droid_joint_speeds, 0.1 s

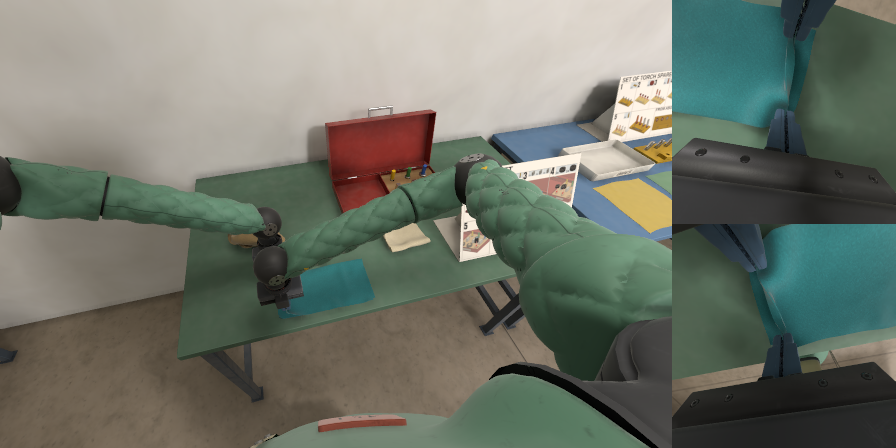R joints 67 26 -106 117 -122 78 -83, 511 33 41, 0 0 -100, 0 -100 0, 2. L joints 85 24 -125 101 95 -59 -108, 611 43 22, -29 0 -96, 0 100 0, 2. Torso joints 888. Base. Head -14 49. Camera 142 -19 794, 63 -16 -76, -25 -97 0

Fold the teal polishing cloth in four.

[-0.03, -0.09, -0.03, -0.10, 0.00, 0.04, 0.00, 0.99, 0.00, 0.00, 0.00, 0.00, 0.00, 0.00, 0.00, 0.99, 0.000, 0.000, 0.000, 0.00, 0.00, 0.00]
